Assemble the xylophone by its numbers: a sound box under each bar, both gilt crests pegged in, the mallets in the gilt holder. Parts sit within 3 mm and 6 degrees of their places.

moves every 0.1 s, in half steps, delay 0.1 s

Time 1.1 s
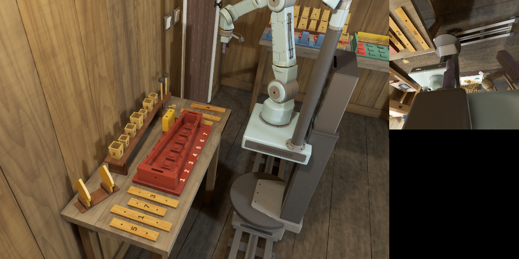C538 R551678651501600500534500594072e598589596

hold
B500502500
B500508500
B500516500
B500524500
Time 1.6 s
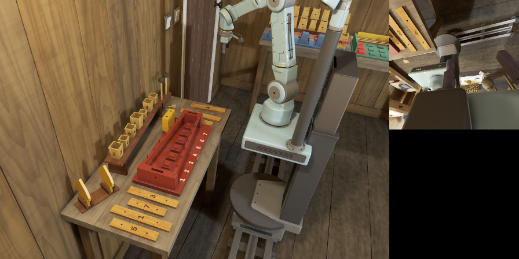C538 R550678648501600500534500594072e597589593

B499532499
B499539499
B500545499
B499551500
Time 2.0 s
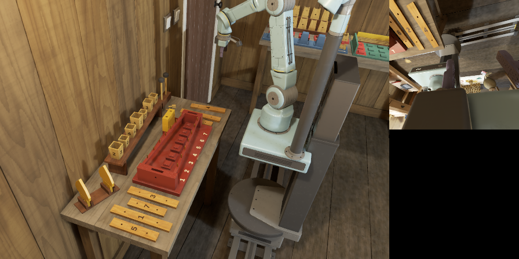C538 R545678633501600500534500594072e592589578

B499556499
B499560499
B499563499
B499565499
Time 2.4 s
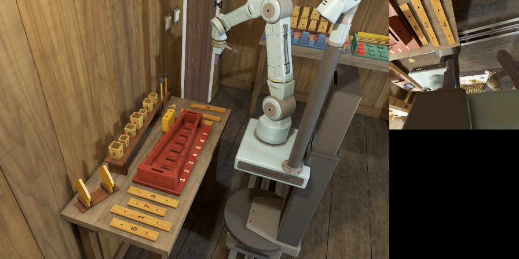C538 R537678608500600500535500594072e583589553

B499567499
B499569499
B498567499
B499566499
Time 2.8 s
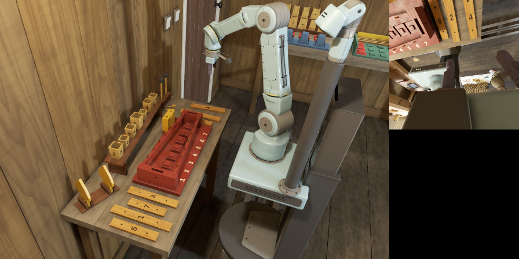C538 R527678580501600500535500594072e574589525

B499564499
B498561499
B499557499
B499552500
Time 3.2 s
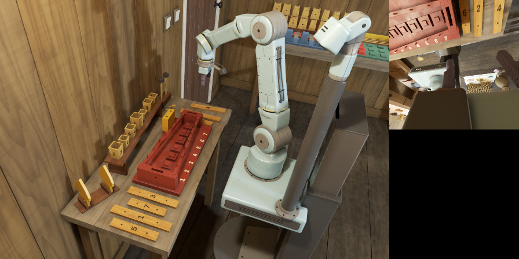C538 R518678555501600500535500594072e565589499

B499546500
B499541499
B499533499
B499526500
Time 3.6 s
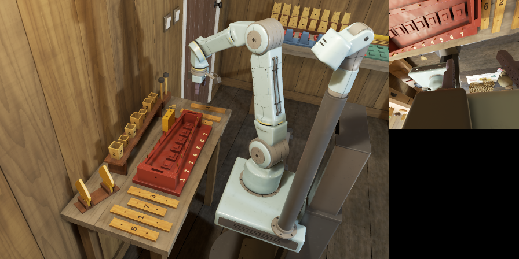C538 R512678538501600500535500594072e559589482

B499518500
B500510500
hold
hold
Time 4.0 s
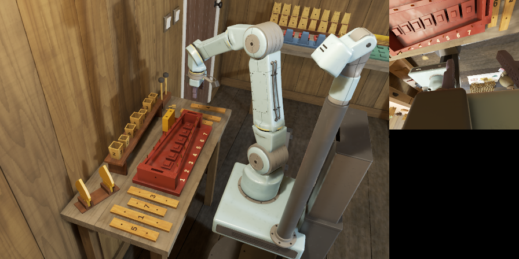C538 R511678533501600500535500594072e557589477

hold
hold
hold
R478498500500500500460
R454496502498498499460
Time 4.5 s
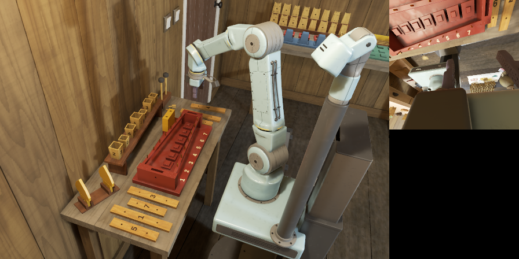C538 R510678533501600500535500593072e556589478

R441506503497498501460
R434520505497498501460
R413532503497498501464
R391542505497498501500
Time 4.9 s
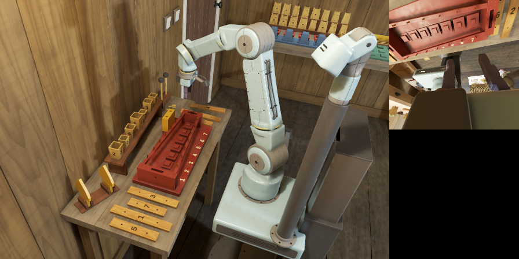C538 R496681534500600498534502594028e547594485

R382546506497498501500
R378546506497498503500
R380546505497498503500
R387544504497496501500
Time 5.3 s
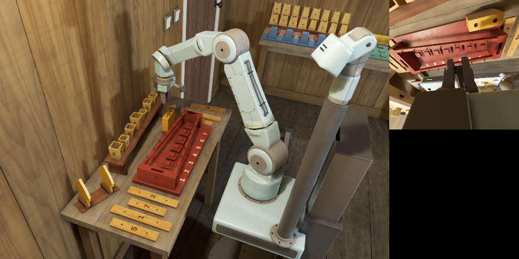C538 R470691535499600496532504595014e528606495

R409536503497498501500
R429530505
R447530505499498502500
R454536502
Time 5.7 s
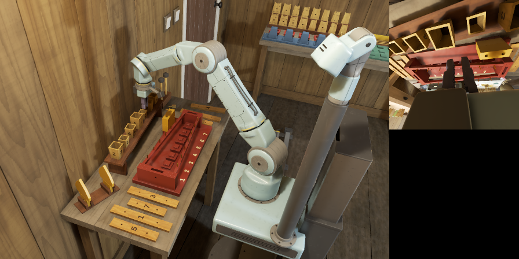C538 R452699536499600494531506595014e516618499

R474524501499500502500
hold
hold
R500500500
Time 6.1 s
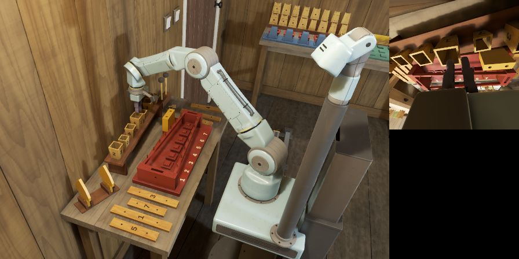C538 R447703536498600494530507595014e513621500

R500504500
R499516502
R499530504
R500534504
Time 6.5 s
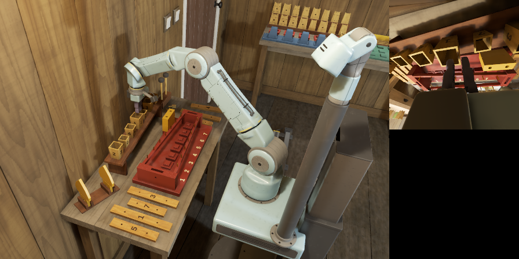C538 R447705536498600494530507595014e512623501

R504530506
R502518505
hold
hold
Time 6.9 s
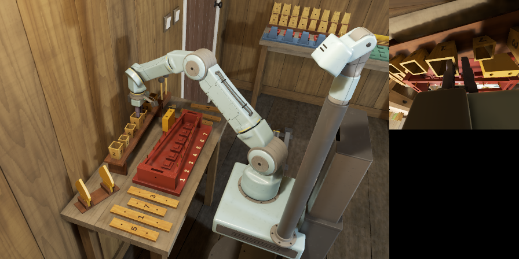C538 R447710537498600493530507595014e511624502

hold
R500500500500500500487
hold
hold
hold
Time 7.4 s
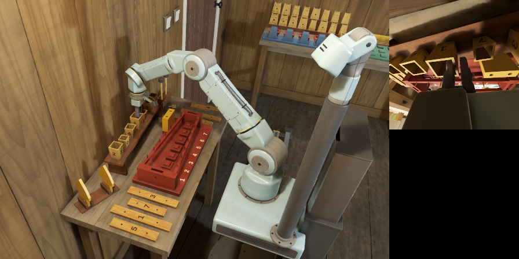C538 R447710537498600494530507595004e511624502

hold
hold
R500496500
R501476498
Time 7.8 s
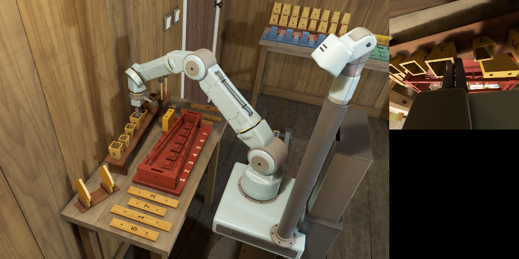C538 R447710537498600494530507595003e511624502

R504452495
R511426483
R520416465
R530436443
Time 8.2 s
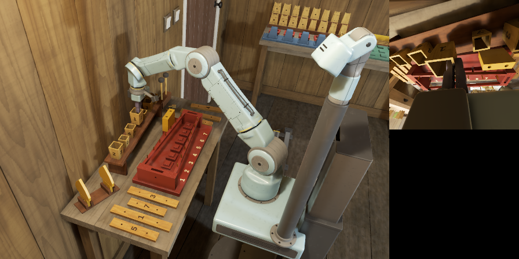C538 R449698535498600494530507595003e516616497

R540468430
R538494433
R538506435
R545516423
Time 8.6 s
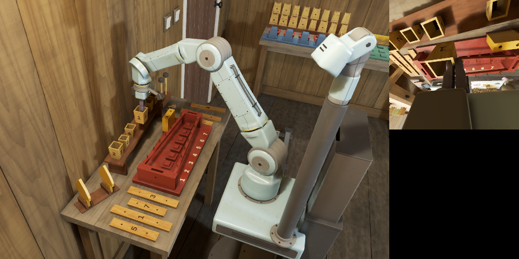C538 R457692521498600494530506595003e524606488

R554518405500502500500
R558518400
R552518409
R545518423
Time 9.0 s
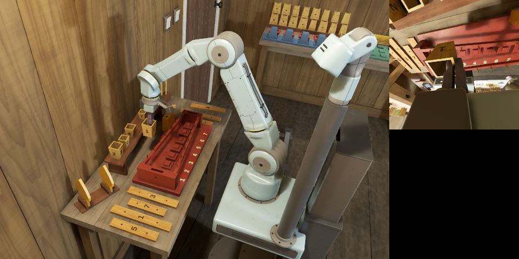C538 R468696500498600494531506595003e533597477

R536518439
R534534440
R535552436
R530568449501502498500
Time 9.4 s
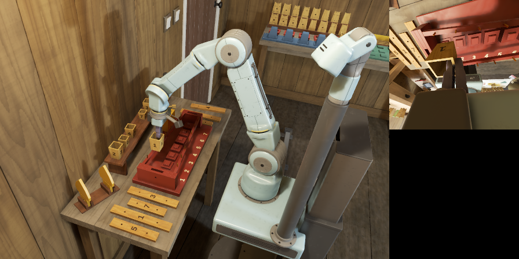C538 R477702486498600494531507595003e535595472

R519576469
R508570484
R505558491
R503530499
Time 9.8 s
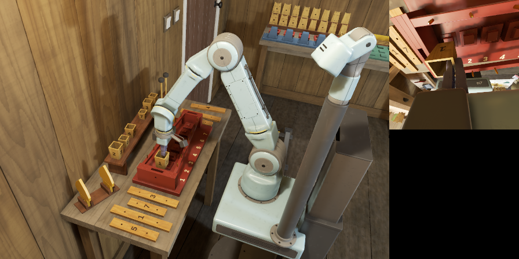C538 R480718479499600494532506595003e526600474

hold
R500500500
hold
hold
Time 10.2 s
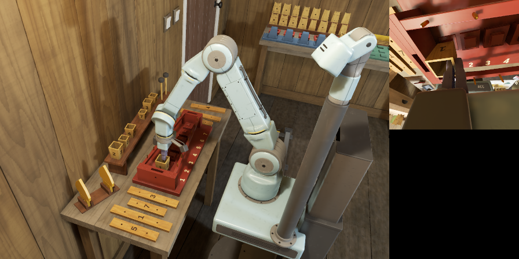C538 R481720479499600494532506595003e525600474

R499508502
R499518502
R498526499
R500526500
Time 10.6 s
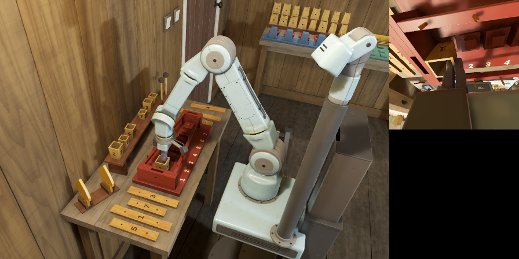C538 R481723479499600494532506595003e522602475

R500516500499500502500
hold
hold
hold
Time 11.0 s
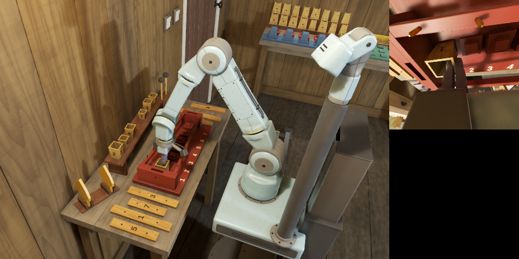C538 R481726479498600494532507595003e521603476

R500502500500500500510
R500502500500500500507
hold
hold
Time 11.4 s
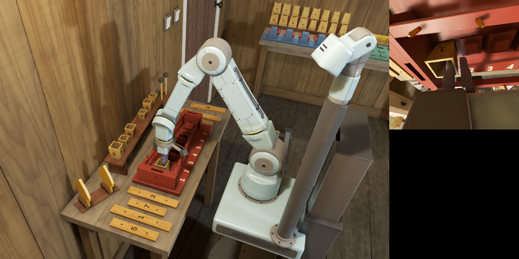C538 R481726479498600494532507595013e521603476

R498488499
R499468497
R487456499
R464454503
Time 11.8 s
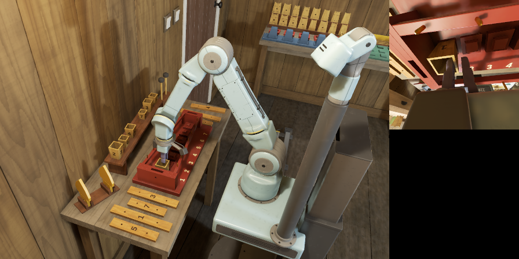C538 R480722479498600494532507595013e525601474

R448460508
R443470508
R430472509
R410468512500498500500
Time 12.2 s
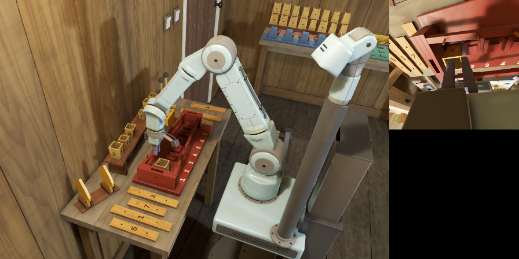C538 R469713481498600494532506595013e522602473

R398464514
R398462514500498500500
R409466514
R425474512499498502500
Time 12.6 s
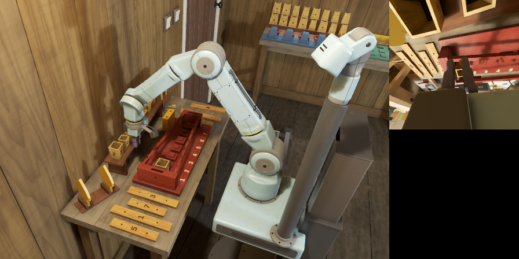C538 R447705484499600494531506595013e513609474

R441486507
R450498507
R464506505
hold
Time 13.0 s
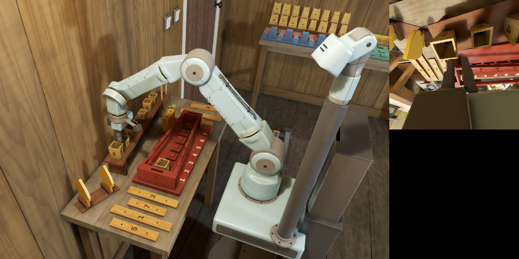C538 R434703486498600494530507595013e506615475

R497500501500500500500
R500500500
hold
R501508498
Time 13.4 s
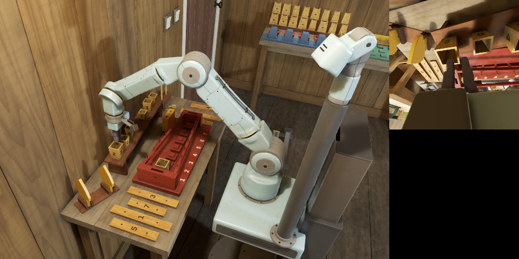C538 R433704486498600494530507595013e506615475

R500524500
R499536502
R500534504
R500524504
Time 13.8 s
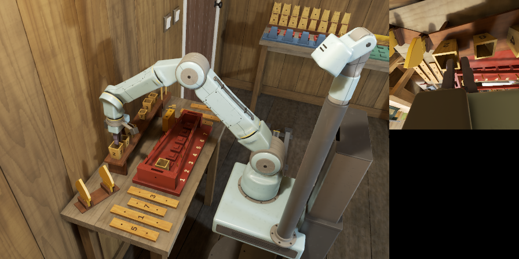C538 R433709486498600494530507595013e504618476

R501510503
hold
hold
hold
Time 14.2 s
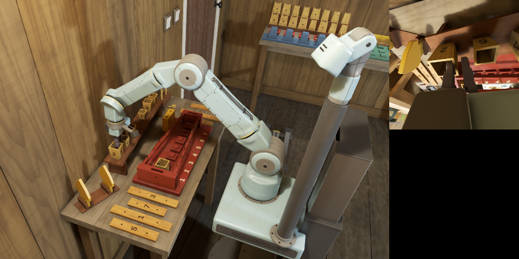C538 R433711486498600493530507595013e504618476

R500500500500500500487
hold
hold
hold
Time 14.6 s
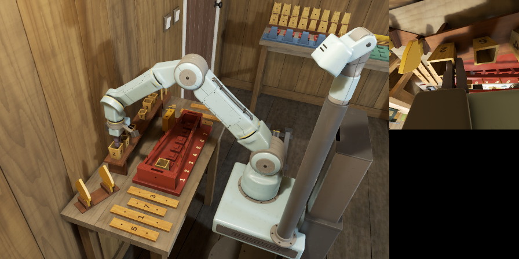C538 R433711486498600493530507595003e504618476

hold
hold
R503488499
R508468501
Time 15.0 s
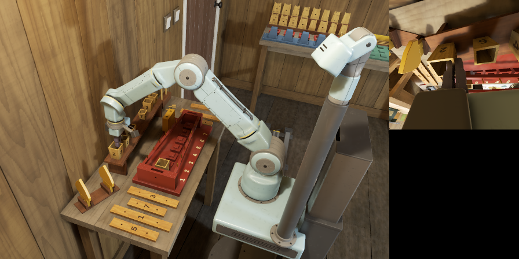C538 R434710486498600493530507595003e504618476

R529456503
R560460506
R574472507
R574486509
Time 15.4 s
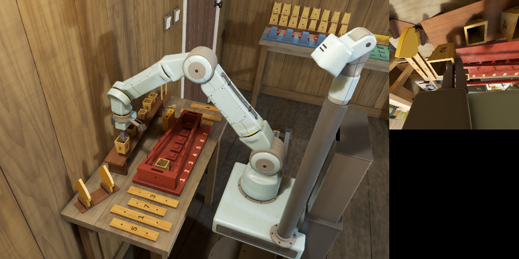C538 R445702487498600494530507595003e514608476

R578496509498502499500
R599496510
R607494511
R591496509
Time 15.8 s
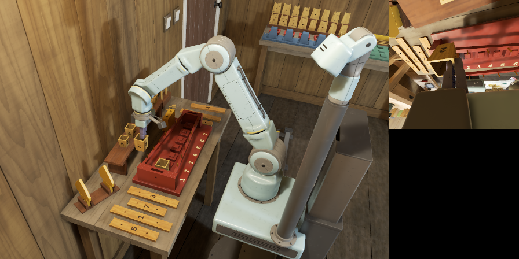C538 R465701490497600493531508595003e528599475

R576506508501502498500
R574522507
R565544508
R545568506
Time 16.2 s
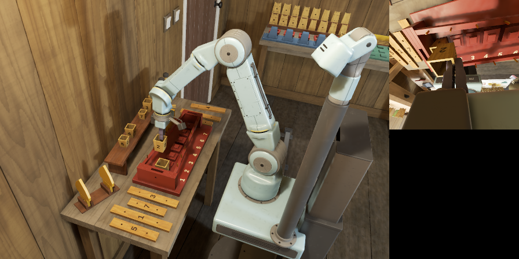C538 R481706491498600493532507595003e535596475

R525574503
R513568501
R506546500
R502520501
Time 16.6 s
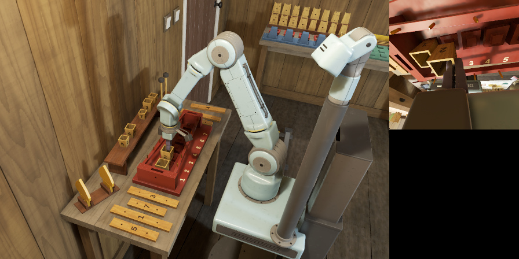C538 R485720491498600493532507595003e528600480

R500502500
hold
hold
R500508500
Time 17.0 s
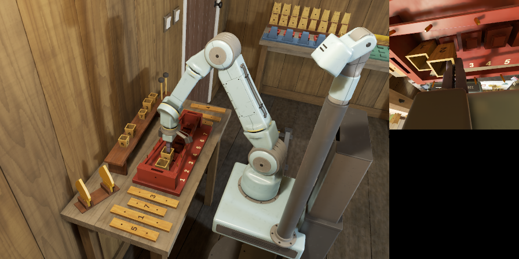C538 R485720491498600493532507595003e528601480

R499518502500502500500
R499526502
R500526500
R500516500
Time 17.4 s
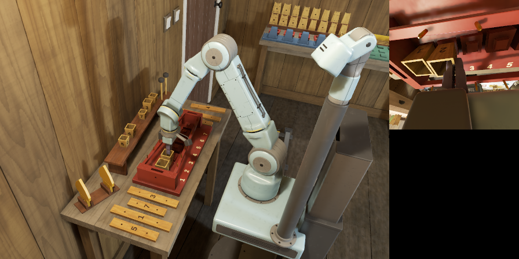C538 R485725492498600493532507594003e525603482

hold
hold
R500502500500500500510
R500502500500500500507
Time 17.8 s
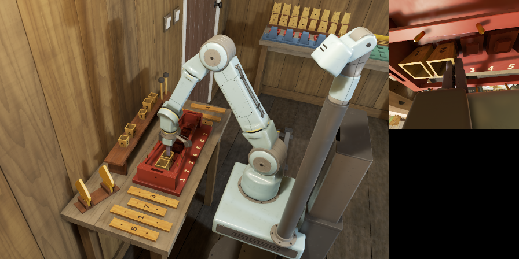C538 R485726492498600493532507594006e524603482

hold
hold
R498486499
R498466499
